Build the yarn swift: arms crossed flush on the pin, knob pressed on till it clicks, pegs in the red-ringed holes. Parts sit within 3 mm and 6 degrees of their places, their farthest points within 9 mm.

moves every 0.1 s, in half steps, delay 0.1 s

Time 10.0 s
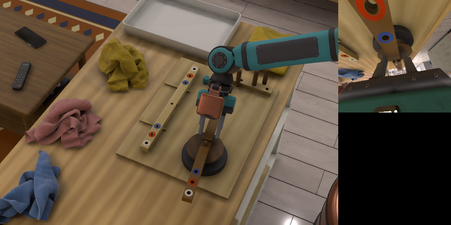C549 R538816498481578441595500470044

R475450596502506499500
R458476619502508499500
R445504631502510499500
R438520637500512500500
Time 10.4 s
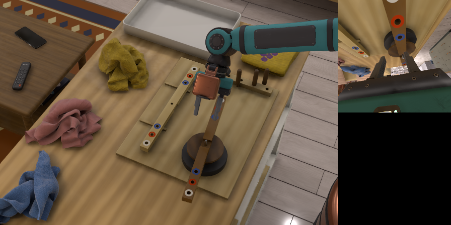C549 R534809512480579442595500467050

R437530638500512500500
R437534638501512502500
R438536629502512501500
R441536618502510501500
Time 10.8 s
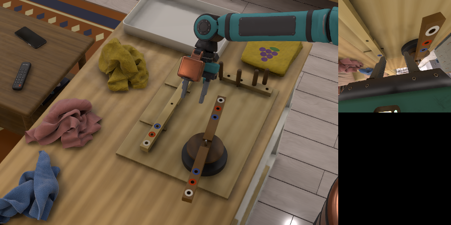C549 R525814533477579443592500462050

R450536597502510499500
R460538573
R472534547
R482526524
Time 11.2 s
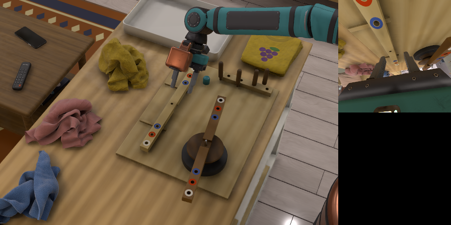C549 R517819548474579444590500457050

R490518509
R496510501501502502500
hold
hold
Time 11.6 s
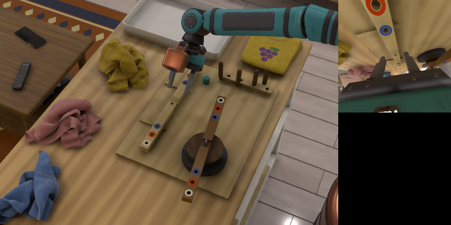C549 R515823550474579445590500457050

hold
hold
R498510494
R497522490
R496534487
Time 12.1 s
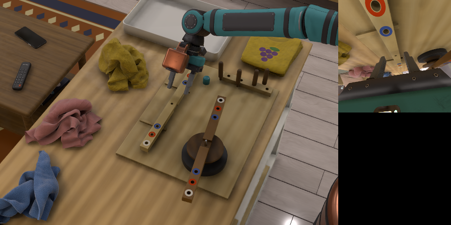C549 R515824550473579445590500456050

R496536485
R496532485
R497524488
R498514492
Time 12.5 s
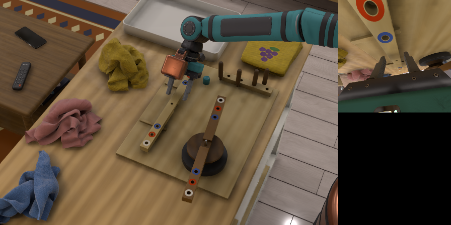C549 R514829548473579445590500456050

hold
R501500496
R501498498502500499460
R501498498500500500460
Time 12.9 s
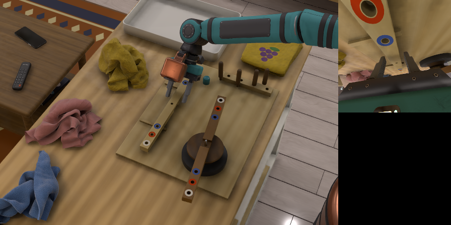C549 R514831548473579445590500456047

R501498498500500500464
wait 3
R501472498
R503446495500502500500
R509416481500512500500
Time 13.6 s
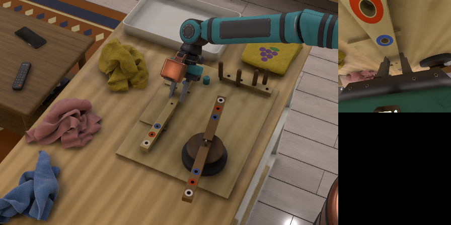C549 R514831548473579445590500456028

R517402464500524500500
R524414444500538500500
R530432429500546500500
R534454422500552500500
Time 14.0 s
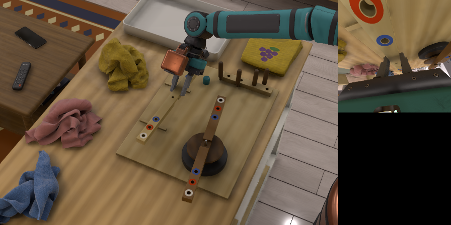C549 R515818544468579448586500448028

R538466419500554500500
R539470417501554502500
R540470418501554502500
R540472418501554502500
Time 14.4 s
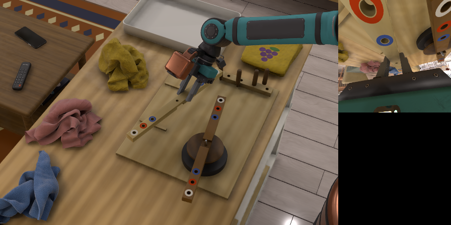C549 R519813534457579457571500429028

R540472418500556500500
R540472420500556500500
R542472418501554502500
R542472420501554502500
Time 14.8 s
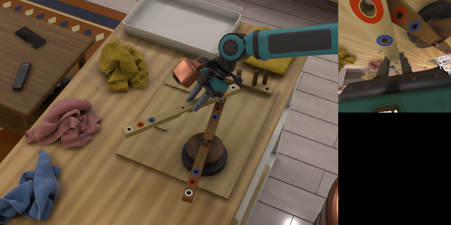C549 R526809520446580473544500410028

R542472420501554502500
R542470420501554502500
R542470420501554502500
R544472419500554500500
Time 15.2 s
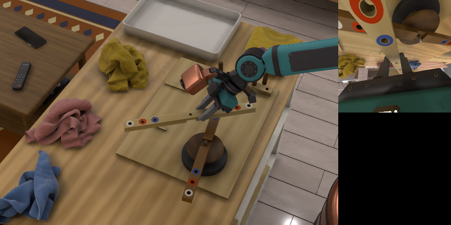C549 R532805508440579490516500401028

R545476421498554501500
R542486426498552501500
R538498434499546502500
R531516448501538502500
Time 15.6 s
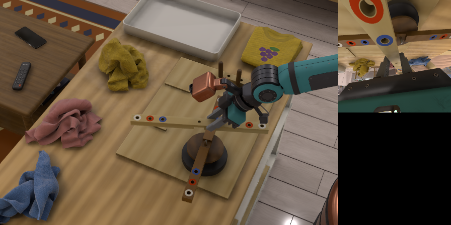C549 R538802496440580507488500401028

R523532463501528502500
R514534477
R507532488
R505518495
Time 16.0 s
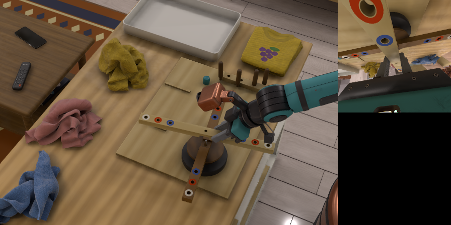C549 R542806489441579518471500404028

R504510499500502500500
R502502499
hold
hold
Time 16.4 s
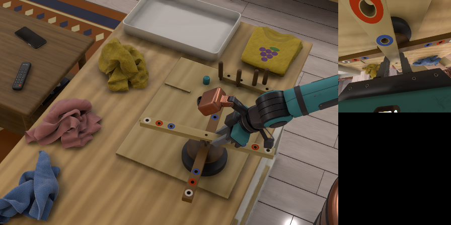C549 R542809488442579519470500405028

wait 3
R502498501
R503498503
hold
hold
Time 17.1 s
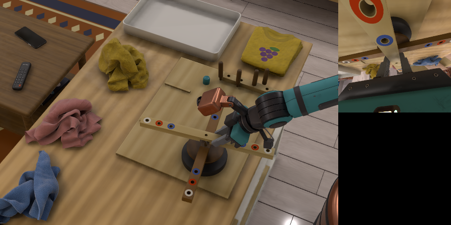C549 R542809488442579519470500405028

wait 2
R502504499
R504512499502500501500
R504522499
R504530499
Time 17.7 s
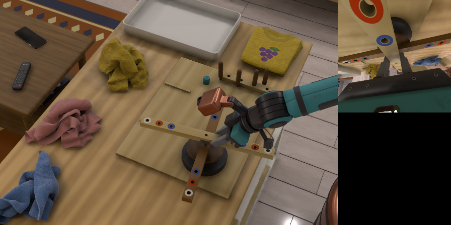C549 R542810489442579519470501405028

R504536499
R502538499
R502534499
R502528501
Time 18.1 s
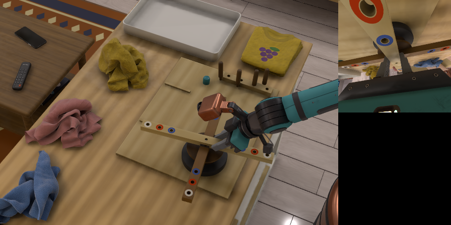C549 R542815488442579520470501405028

hold
hold
R502500499
hold
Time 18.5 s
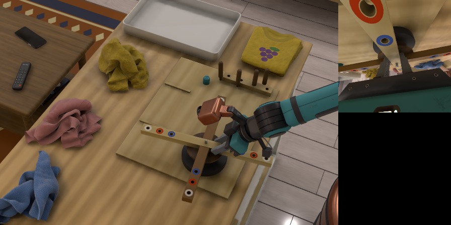C549 R542819488442579520470501405028

hold
R500500500500500500514
hold
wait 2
R504492501
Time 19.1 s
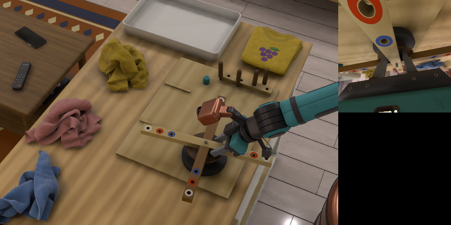C549 R542819488442579520470501405042

R512474497
R519452501500502500494
R524434528500508500500
R525432568500516500500
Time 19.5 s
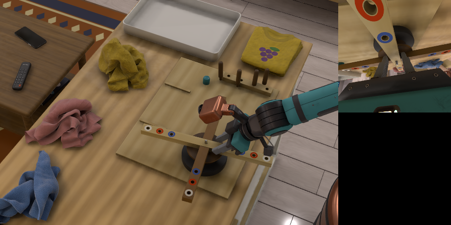C549 R544815488442579520469501405036

R518450611498524501500
R508476641498530499500
R500496658499534498500
R496508665499534498500
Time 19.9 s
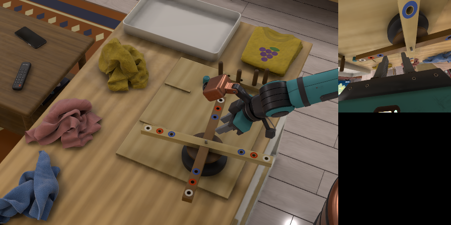C549 R546808504445579526458500409036

R495512668500534500500
R495514668500534500500
R493514668500536500500
R493514668502536499500
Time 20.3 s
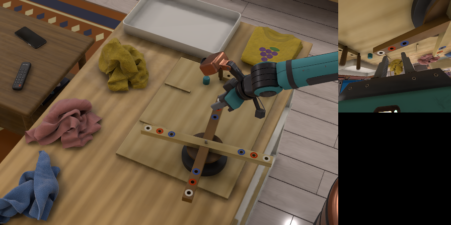C549 R545810528450580534443500418036

R495518668502536499500
R493520664502534499500
R494530651500532500500
R491540633500528500500
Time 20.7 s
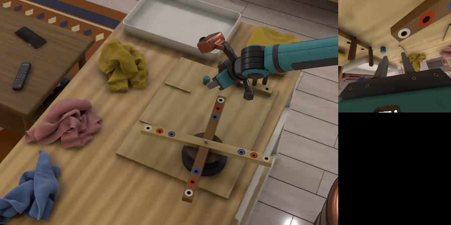C549 R544813553458580542429500429036

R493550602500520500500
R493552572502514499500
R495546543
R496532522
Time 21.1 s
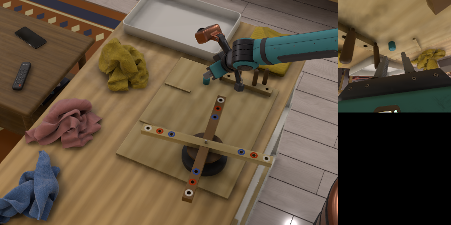C549 R543821569463580546422500437036

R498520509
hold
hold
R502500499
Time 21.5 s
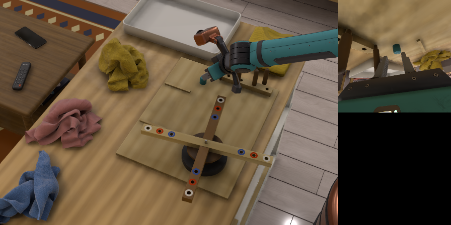C549 R542824571463580547421500438036

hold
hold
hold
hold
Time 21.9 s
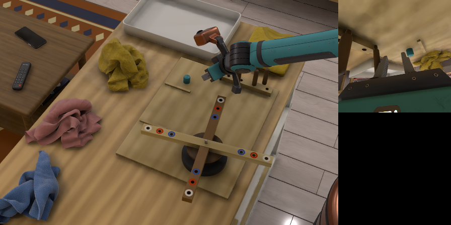C549 R542825571463580547421500438036

hold
hold
R501496498
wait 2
R491488498501494502511
R479480500501488502500
R461476501501474502500
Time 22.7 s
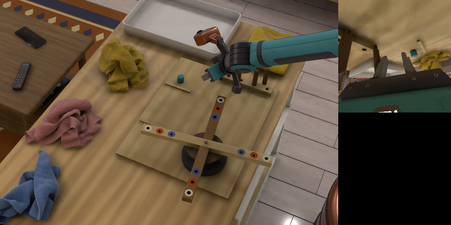C549 R542824571463580547422500438047

R444478501501464502500
R432482502501454502500
R426486502502452501500
R430490503502454501500
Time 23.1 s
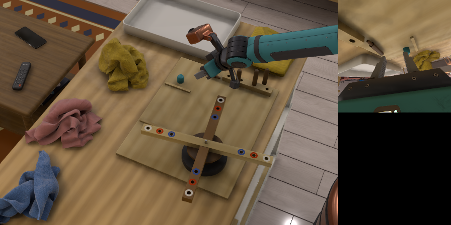C549 R535821571456580541432500426047

R435496504503458503500
R447506504501466504500
R455514504501474502500
R469516502501484502500
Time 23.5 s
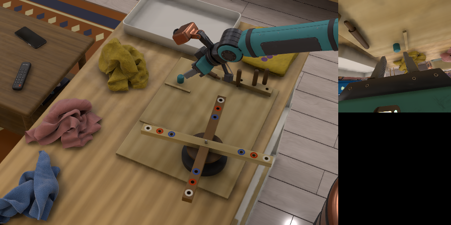C549 R525821572447579530451500413047

R480514501
R490510501
hold
hold
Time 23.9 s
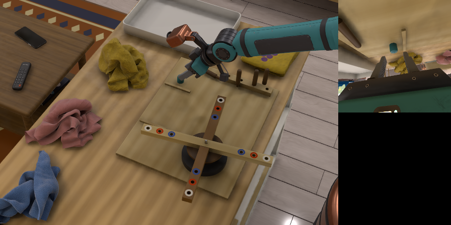C549 R521824573445579527457500410047

hold
hold
R496510501
R492524502
R487536506
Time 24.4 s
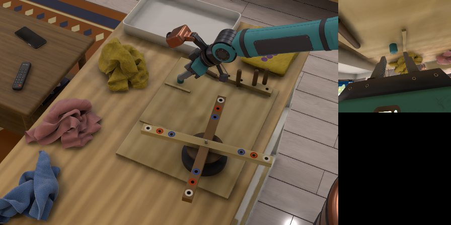C549 R520825573444579527457500410047

R485542506
R487536506500498500500
R490528503
hold
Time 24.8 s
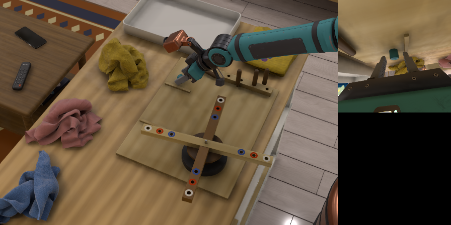C549 R518831574444579526457500410047

R498506501
hold
R500504500500500500460
R500504500500500500460
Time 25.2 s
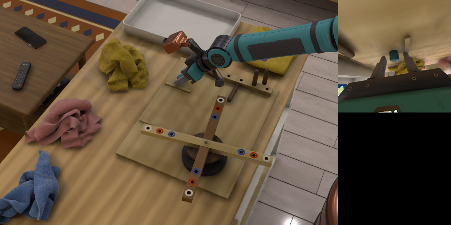C549 R517832574444579526458500409047

R500504500500500500460
R500500500502502499476
hold
hold
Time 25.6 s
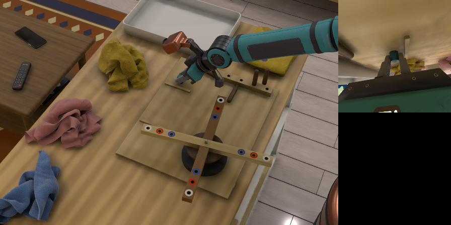C549 R517832574444579526458499409023

R502500499500500500500
hold
hold
hold
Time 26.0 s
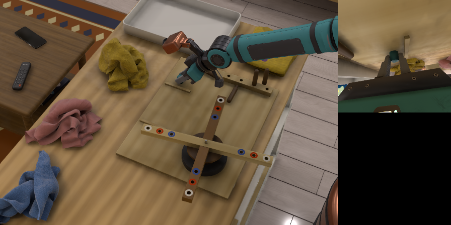C549 R517832574444579526457499410023

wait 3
R502476499
R502452493
R508426462500496500500
R517414425500492500500
R526422385500486500500
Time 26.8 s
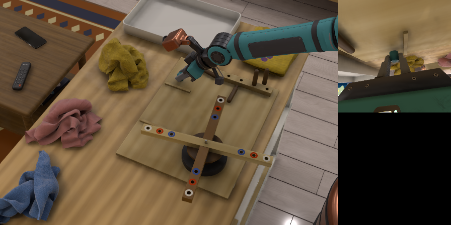C549 R517829574444579526457500410023

R530438361500484500500
R533452350500482500500
R533460343500482500500
R535464341498480501500
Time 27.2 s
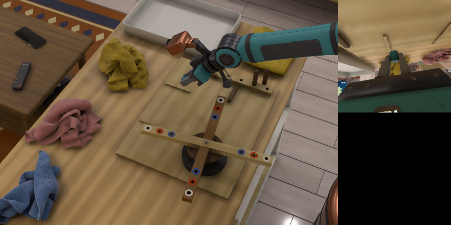C549 R521818555442579522464500407023

R537464340498480501500
R535464341498480501500
R535464341498482501500
R535464341498482501500
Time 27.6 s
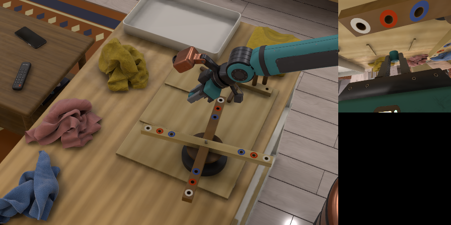C549 R526813532440578516474500404023

R535466343500482500500
R534470352500482500500
R531476363499482498500
R527488387498486499500
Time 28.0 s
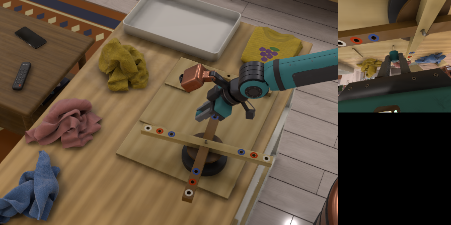C549 R531808508439578511483500402023

R521496409498488501500
R514506440498492501500
R509510464
R505510482
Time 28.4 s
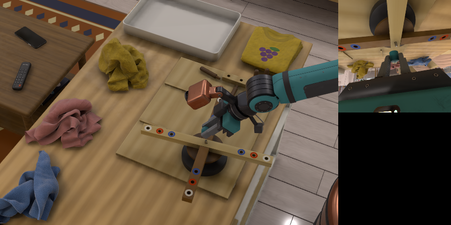C549 R534807492439579506489500401023

hold
hold
hold
hold
